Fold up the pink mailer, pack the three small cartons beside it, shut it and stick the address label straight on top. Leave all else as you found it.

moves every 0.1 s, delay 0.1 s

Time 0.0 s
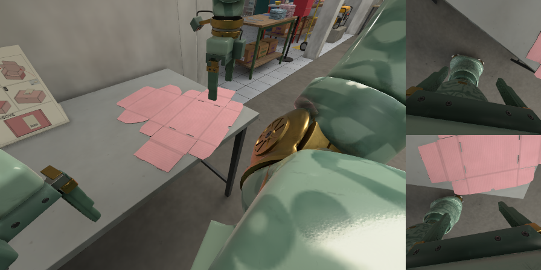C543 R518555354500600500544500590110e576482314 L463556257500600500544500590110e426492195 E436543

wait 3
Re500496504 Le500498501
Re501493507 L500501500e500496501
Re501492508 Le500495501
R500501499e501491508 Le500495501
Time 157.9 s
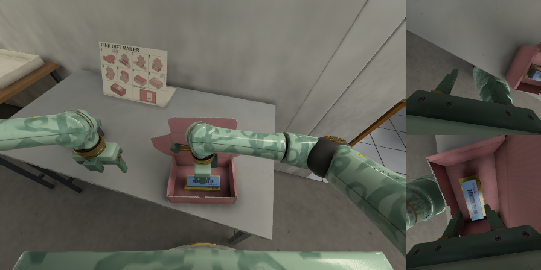C552 R505640310500600498501502600050e576580296 L431626311499600501600501500068e377544271 E500552

R482449504 L513491513504521495500
R478440505e481463520 L514490515505525495500
R478442505e479462518 L514491514506525495500
R478441505e478458516 L516490514506525494500
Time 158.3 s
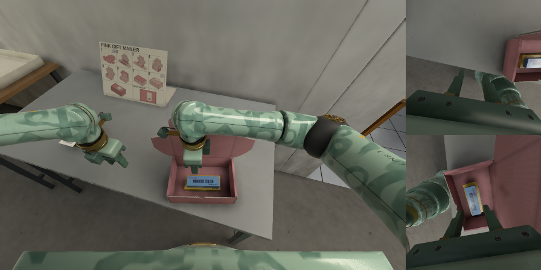C552 R498619312500600499502501600045e571570302 L436623317507600506595495469040e378544272 E500552

R479442507e478456513 L516490514505525494500
R480447515e478459509 L515490514506525494500
R481453525e477466504 L515490513506525494500
R483460536 L515490513506525494500
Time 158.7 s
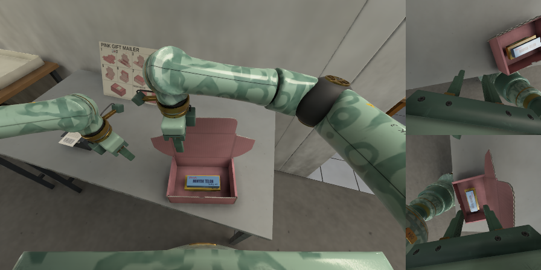C552 R489595318501600499502501600045e561551308 L443618323519598509576492435040e379544273 E500552

R486468541 L515490513505525494500
R492482527 L515490513505525494500
R498494510 L515489513506525494500
L516489512506525495500
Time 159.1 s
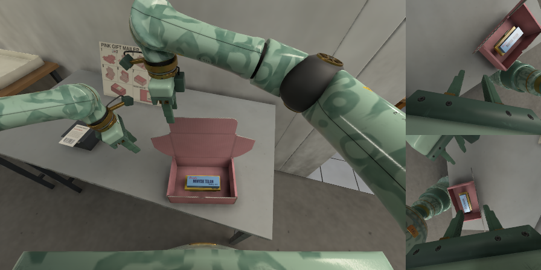C552 R484584332501600499502501600045e550541308 L449614329531595507544492411040e381545276 E500552

L516490512506525495500
L515490512505525494500
L513490511505523494500
L508494506504514497500
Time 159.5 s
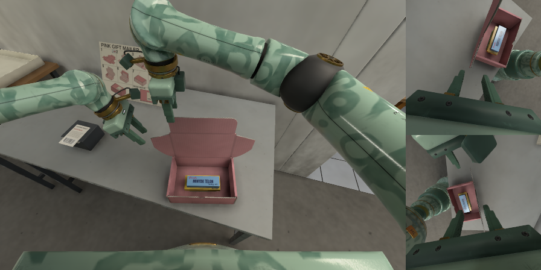C552 R484584332501600499502501600045e550541308 L456610335541591501507498400040e385547281 E500552

L503498502
hold
L500500499500500500500
hold
hold
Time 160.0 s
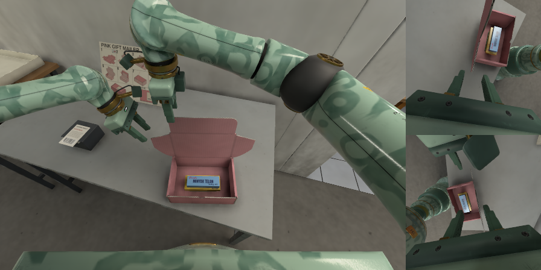C552 R484584332501600499502501600045e550541308 L458609336542591500498500400040e387547283 E500552

hold
hold
R501499500
hold
R500499500 L500499500
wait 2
R500505499 L506513499
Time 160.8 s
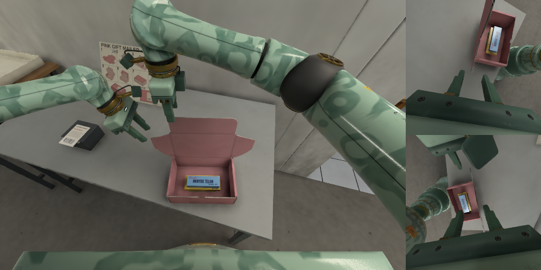C552 R484584332501600499502501600045e550541308 L457609336542591500498500400040e387547283 E500552

R500511499 L512526500
R501513500 L515530500499500500500
R501513500 L514527500499500500460
R500512500 L508517499
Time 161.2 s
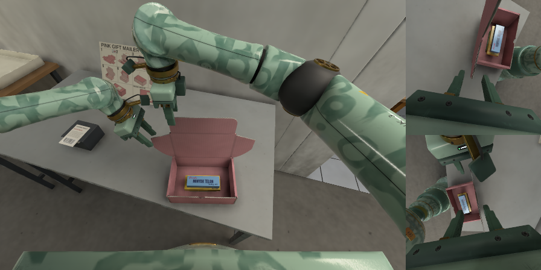C552 R484588332501600499502501600045e551544308 L462618336542591499498499400040e390552285 E500552

R500512499
R500512499 L500499499501500500500
R500511498 L500499499501500500500
R500509489
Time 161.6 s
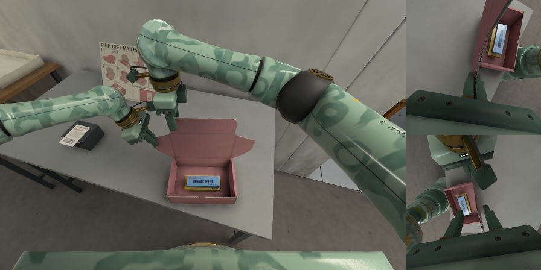C552 R484593332501600499502501600045e551548307 L464622336542591499498499400002e392555286 E500552

R501505481
R500504478
R500506477e505507500
R500511476e504511499
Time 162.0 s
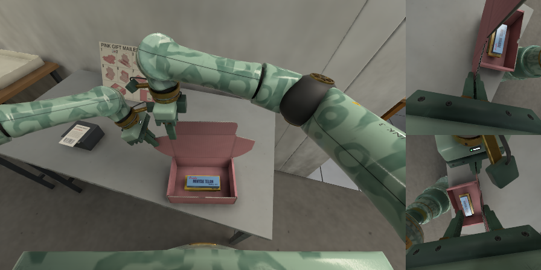C552 R484596326500600500502500600046e553550307 L464622336542591500498501400002e391555286 E500552

R499516477
R499522480
R500526484
R500527490
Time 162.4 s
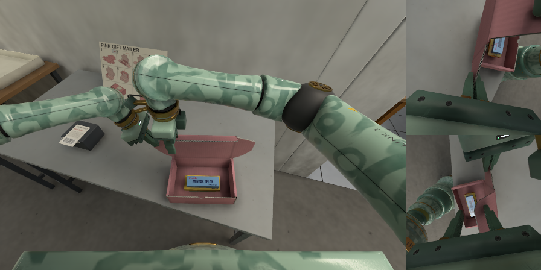C552 R484602317500600501502499600046e555554307 L464622336542591500498501400003e391555286 E500552

R500526495
R500524500
R500522503
R501519505
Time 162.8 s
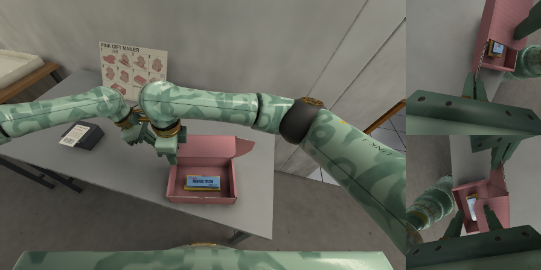C552 R484613315500600500502500600046e555561305 L464622336542591500498501400003e391555286 E500552

R501512503
R504493489
R507473474e510485507
R514460477e514474510
